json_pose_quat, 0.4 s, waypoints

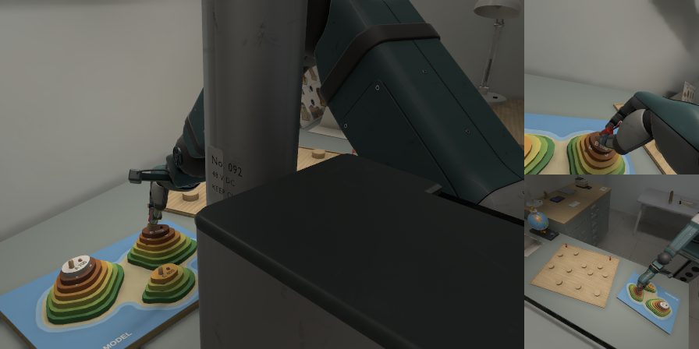R 167 682 114, -17 26 -95, 46 88 16, 2, tips 15 34 124, 16 59 125, 7 45 62. Base. Camera -224 -1 541, 64 65 -40, 72 -70 3
{"arm": {"position": [0.167, 0.682, 0.114], "rotation": [0.111, -0.225, -0.962, -0.107], "gripper": 0.002, "thumb": [0.015, 0.034, 0.124], "index": [0.016, 0.059, 0.125], "middle": [0.007, 0.045, 0.062]}, "base": [0.000, 0.000, 0.000]}

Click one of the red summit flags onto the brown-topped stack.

{"arm": {"position": [0.165, 0.684, 0.113], "rotation": [0.085, -0.197, -0.974, -0.076], "gripper": 0.000, "thumb": [0.015, 0.042, 0.122], "index": [0.017, 0.052, 0.123]}}
